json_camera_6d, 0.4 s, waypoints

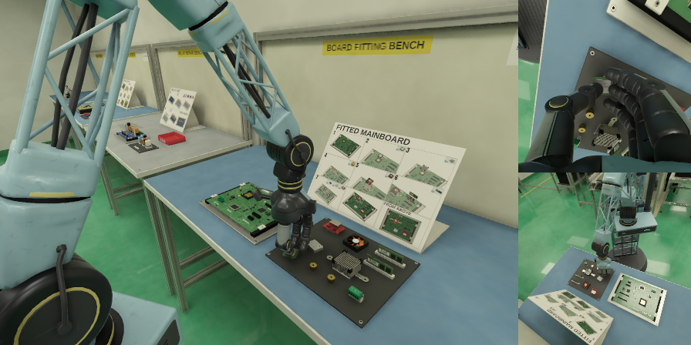R 86 195 758, 6 90 44, 47 -41 78, 8, tips 0 -14 176, 30 9 177, 0 17 180, -30 8 177. Base. Camera 527, -5 -91 -41
{"arm": {"position": [0.086, 0.195, 0.758], "rotation": [-0.879, -0.158, 0.450, 0.473, -0.411, 0.779], "gripper": 0.008, "thumb": [0.000, -0.014, 0.176], "index": [0.030, 0.009, 0.177], "middle": [0.000, 0.017, 0.180], "ring": [-0.030, 0.008, 0.177]}, "base": [0.000, 0.000, 0.000]}

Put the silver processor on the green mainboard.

{"arm": {"position": [0.086, 0.188, 0.755], "rotation": [-0.879, -0.159, 0.450, 0.473, -0.413, 0.778], "gripper": 0.000, "thumb": [0.000, -0.008, 0.174], "index": [0.030, 0.009, 0.177], "middle": [0.000, 0.010, 0.177], "ring": [-0.030, 0.008, 0.177]}, "base": [0.000, 0.000, 0.000]}
